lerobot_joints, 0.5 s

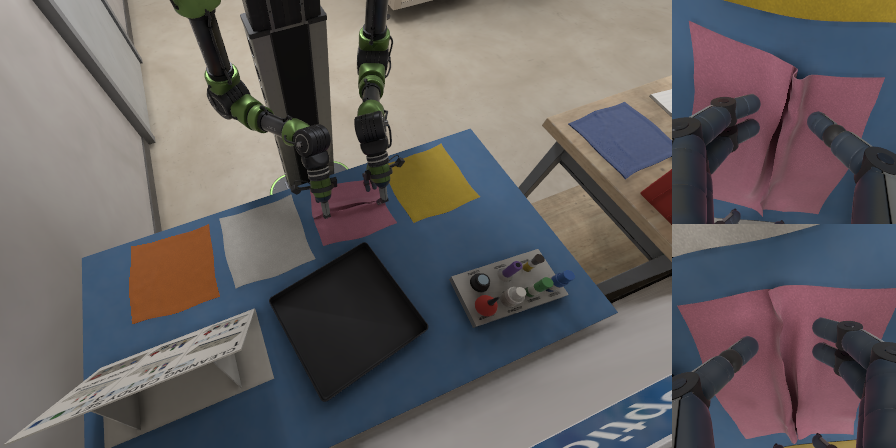R joints -29 -12 115 -24 -71 -142, 413 -85 872, 0 0 -100, -99 14 0, 45, tips 0 -30 145, 12 32 147, -12 31 147. L joints -26 -10 114 -18 -67 -151, 431 84 872, 0 0 -100, 100 2 0, 39, tips 0 29 146, 12 -28 147, -12 -28 147. Torso joints 688. Base. Camera 921 -220 1738, -45 15 -88, 37 93 -3
{"right_j1.pos": -28.9, "right_j2.pos": -12.3, "right_j3.pos": 115.4, "right_j4.pos": -23.9, "right_j5.pos": -70.8, "right_j6.pos": -141.9, "right_grip.pos": 35, "right_thumb_x.pos": 0.0, "right_thumb_y.pos": -30.3, "right_thumb_z.pos": 144.9, "right_index_x.pos": 11.5, "right_index_y.pos": 31.6, "right_index_z.pos": 146.6, "right_middle_x.pos": -11.5, "right_middle_y.pos": 31.5, "right_middle_z.pos": 146.5, "left_j1.pos": -26.2, "left_j2.pos": -10.4, "left_j3.pos": 113.6, "left_j4.pos": -18.4, "left_j5.pos": -67.5, "left_j6.pos": -151.3, "left_grip.pos": 31, "left_thumb_x.pos": 0.0, "left_thumb_y.pos": 28.5, "left_thumb_z.pos": 146.0, "left_index_x.pos": 11.5, "left_index_y.pos": -27.7, "left_index_z.pos": 146.6, "left_middle_x.pos": -11.5, "left_middle_y.pos": -27.9, "left_middle_z.pos": 146.8, "t1.pos": 687.7, "forward.pos": 0.0, "left.pos": 0.0, "turn_left.pos": 0.0}

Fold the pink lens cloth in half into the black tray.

{"right_j1.pos": -29.3, "right_j2.pos": -12.5, "right_j3.pos": 114.8, "right_j4.pos": -24.4, "right_j5.pos": -70.4, "right_j6.pos": -140.8, "right_grip.pos": 39, "right_thumb_x.pos": 0.0, "right_thumb_y.pos": -33.7, "right_thumb_z.pos": 145.7, "right_index_x.pos": 11.5, "right_index_y.pos": 33.1, "right_index_z.pos": 147.2, "right_middle_x.pos": -11.5, "right_middle_y.pos": 33.0, "right_middle_z.pos": 147.2, "left_j1.pos": -26.0, "left_j2.pos": -10.0, "left_j3.pos": 112.5, "left_j4.pos": -18.2, "left_j5.pos": -67.3, "left_j6.pos": -151.4, "left_grip.pos": 27, "left_thumb_x.pos": 0.0, "left_thumb_y.pos": 25.8, "left_thumb_z.pos": 145.1, "left_index_x.pos": 11.5, "left_index_y.pos": -25.2, "left_index_z.pos": 146.7, "left_middle_x.pos": -11.5, "left_middle_y.pos": -25.5, "left_middle_z.pos": 146.4, "t1.pos": 687.7, "forward.pos": 0.0, "left.pos": -0.1, "turn_left.pos": 0.0}
